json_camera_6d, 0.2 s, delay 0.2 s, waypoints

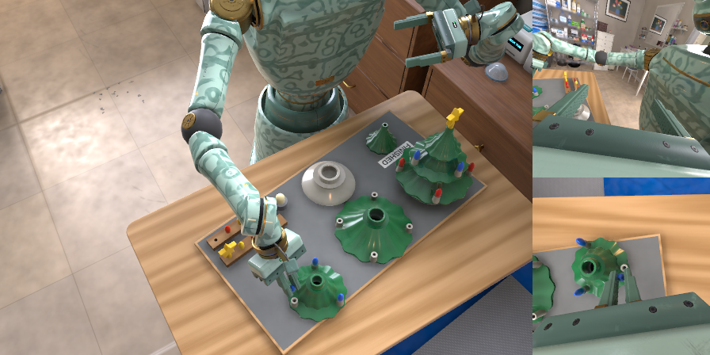R 53 233 1104, 33 76 56, -72 58 -37, 12. L 313 -302 1171, -98 17 13, -8 -84 54, 110. Base. Camera 1115, -5 -57 -82
{"right": {"position": [0.053, 0.233, 1.104], "rotation": [0.608, 0.281, -0.742, -0.724, 0.581, -0.373], "gripper": 0.012}, "left": {"position": [0.313, -0.302, 1.171], "rotation": [-0.205, -0.521, -0.828, -0.076, -0.835, 0.545], "gripper": 0.110}, "base": [0.000, 0.000, 0.000]}

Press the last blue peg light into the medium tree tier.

{"right": {"position": [0.057, 0.239, 1.103], "rotation": [0.607, 0.279, -0.744, -0.723, 0.581, -0.372], "gripper": 0.000}, "left": {"position": [0.313, -0.303, 1.171], "rotation": [-0.205, -0.522, -0.828, -0.076, -0.835, 0.545], "gripper": 0.110}, "base": [0.000, 0.000, 0.000]}
